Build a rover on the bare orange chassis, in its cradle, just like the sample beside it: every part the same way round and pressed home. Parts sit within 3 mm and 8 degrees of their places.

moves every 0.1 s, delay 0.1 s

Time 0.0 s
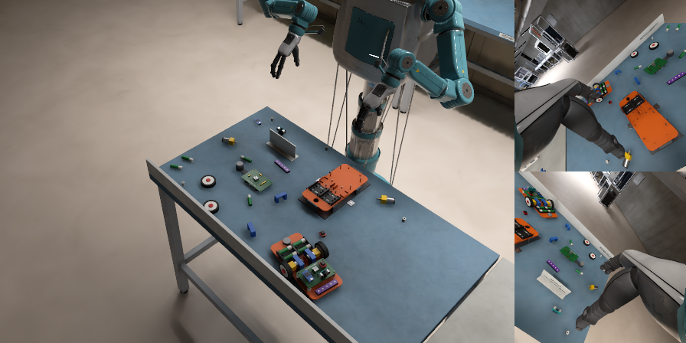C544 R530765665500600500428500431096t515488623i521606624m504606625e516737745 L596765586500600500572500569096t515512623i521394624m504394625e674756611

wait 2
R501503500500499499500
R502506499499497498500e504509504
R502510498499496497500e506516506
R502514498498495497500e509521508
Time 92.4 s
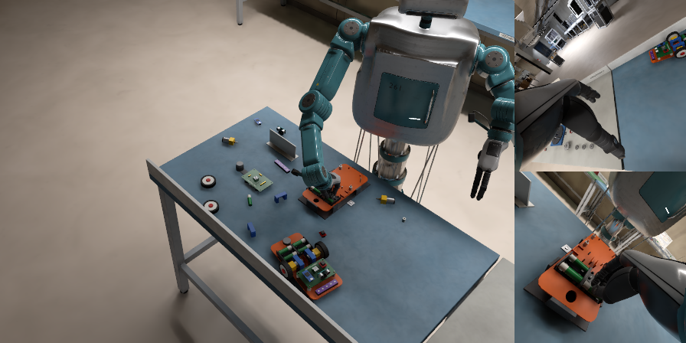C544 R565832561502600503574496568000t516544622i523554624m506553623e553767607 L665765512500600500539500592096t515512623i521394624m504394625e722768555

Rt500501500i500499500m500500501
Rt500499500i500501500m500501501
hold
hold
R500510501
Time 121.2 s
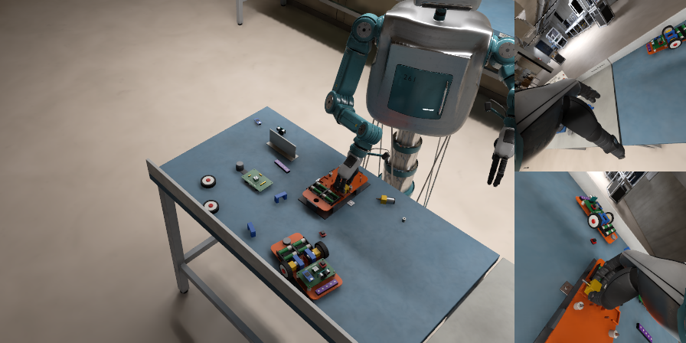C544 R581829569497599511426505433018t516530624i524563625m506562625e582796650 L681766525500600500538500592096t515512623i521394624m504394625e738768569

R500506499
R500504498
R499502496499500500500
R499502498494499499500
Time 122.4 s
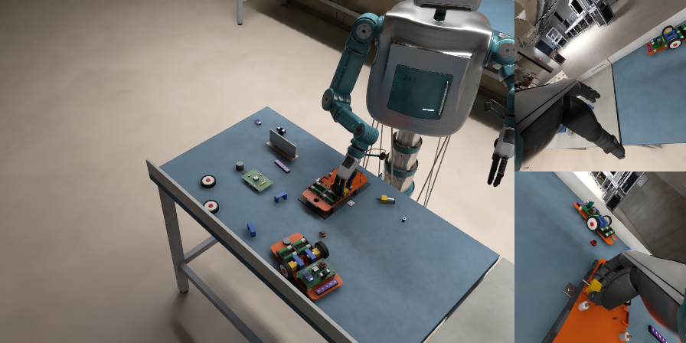C544 R581833569500600497426498432018t516530624i524562625m506562625e580798658 L681766525500600500538500592096t515512623i521394624m504394625e738768569

Rt499500500i500499500m500499500
Rt500499500i500501500m500501500
Rt500498500i500501500m500501500
Rt500499500i500502500m500502500
Rt500498500i500502500m500502500
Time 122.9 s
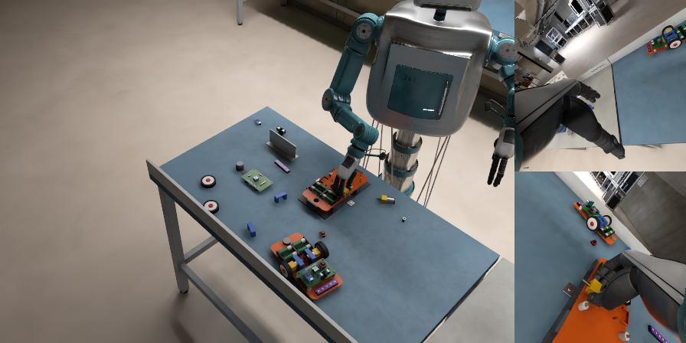C544 R581833570500600497426498432022t516528624i524564626m506564625e580798658 L681766525500600500538500592096t515512623i521394624m504394625e738768569

Rt500496500i499505500m500505500
Rt500497500m500505500
Ri500505500m500503500
Ri500505500
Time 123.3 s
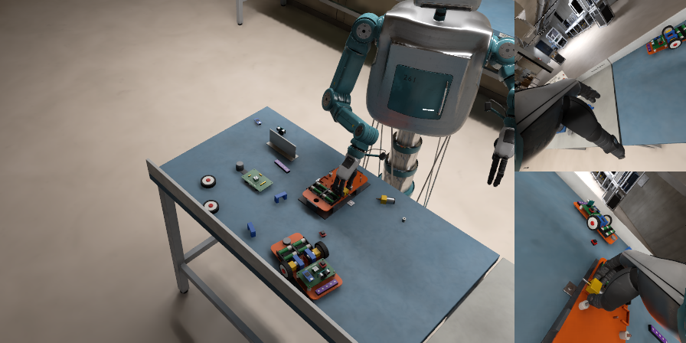C544 R581834570500600497426498432027t515526624i523567625m506569625e580798658 L681766525500600500538500592096t515512623i521394624m504394625e738768569

R500497500
R500491499t500498500i500505500
R502484499500498500500t500497501
R507478499500494500500t500499500i501500500
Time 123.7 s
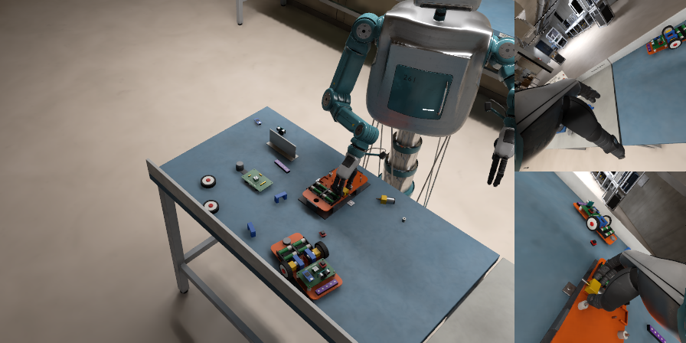C544 R581832570500600497426498432030t515525624i523571625m506570625e580798658 L681766525500600500538500592096t515512623i521394624m504394625e738768569

R517480499501489500500t500495500i500503500m500505500
R530488498501485500500t500496500i500502500e499498495
R539498497500483500500m500504500e502499496
R541504497500482501500
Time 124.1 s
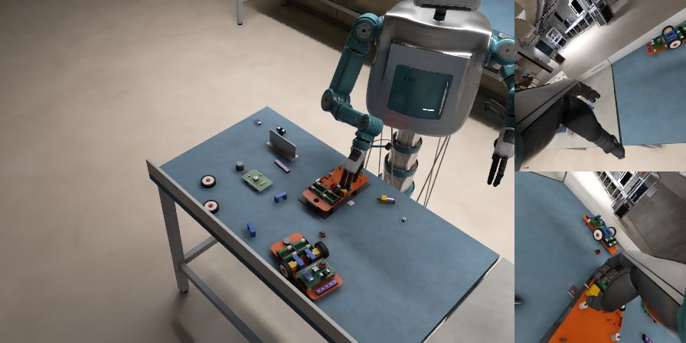C544 R588824569500600498437498422038t515521624i524573625m506573625e579797656 L681765525500600500538500592096t515512623i521394624m504394625e738768569

R541507497500482501500
R541509497500482500500
R538511497500483500500
R533511498500485500500
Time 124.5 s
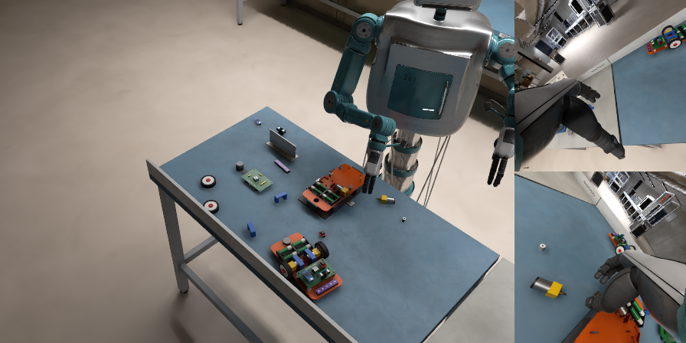C544 R606827568499600498460497408040t515520625i524574625m506574625e582797655 L681766525500600500538500592096t515512623i521394624m504394625e738768569

R525511499500488500500
R515510499500492499500
R507507499500496499500
R502503500500498500500
